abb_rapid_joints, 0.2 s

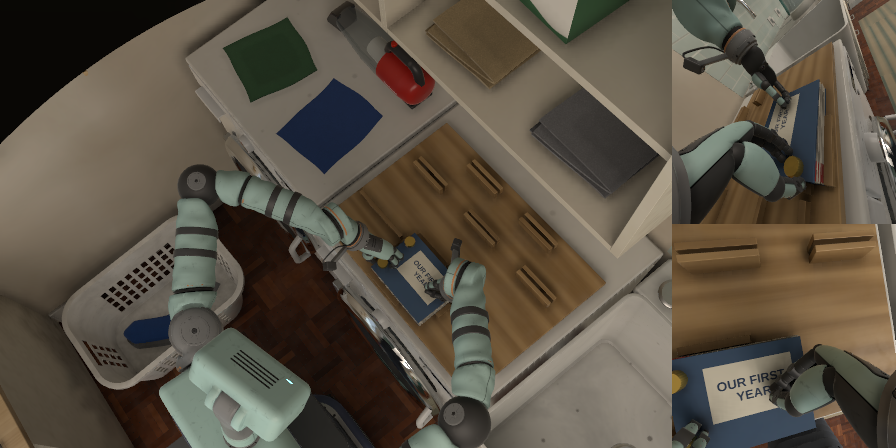R joints 114 30 -100 66 -75 82 -96, 554 64 911, -42 66 -62, 33 -53 -78, 0, tips 13 32 103, 18 40 105, 4 36 103. L joints 98 79 -86 118 98 -49 32, 511 181 913, 0 1 -100, -69 72 1, 30, tips 13 -18 104, 20 -61 105, 5 -61 105. Torso joints 170. Base. Camera 277 -300 2485, 12 37 -92, 79 -60 -13
T_ROB_R: MoveAbsJ [114.4,30.0,-100.0,65.7,-75.0,81.8,-96.3], vmax, fine, tool0;
T_ROB_R: g_MoveTo 0.0;
T_ROB_R: Set_thumb [12.6,32.0,103.1];
T_ROB_R: Set_index [17.8,40.4,104.9];
T_ROB_R: Set_middle [3.6,36.1,102.8];
T_ROB_L: MoveAbsJ [98.2,79.3,-85.9,118.3,98.0,-49.1,31.6], vmax, fine, tool0;
T_ROB_L: g_MoveTo 30.3;
T_ROB_L: Set_thumb [13.1,-17.8,104.2];
T_ROB_L: Set_index [20.1,-60.8,105.4];
T_ROB_L: Set_middle [5.0,-60.6,105.4];
Set_torso [170.3];
Set_base [0.0,0.0,0.0];

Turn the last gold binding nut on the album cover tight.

T_ROB_R: MoveAbsJ [113.9,30.1,-99.8,65.7,-74.8,81.3,-96.2], vmax, fine, tool0;
T_ROB_R: Set_thumb [12.1,34.3,102.2];
T_ROB_R: Set_index [17.5,38.6,104.6];
T_ROB_R: Set_middle [2.8,41.0,104.6];
T_ROB_L: MoveAbsJ [101.3,76.8,-88.3,124.6,80.1,-62.9,77.7], vmax, fine, tool0;
T_ROB_L: g_MoveTo 30.6;
T_ROB_L: Set_thumb [12.9,-17.6,104.2];
T_ROB_L: Set_index [20.1,-60.5,105.4];
T_ROB_L: Set_middle [5.1,-60.8,105.5];
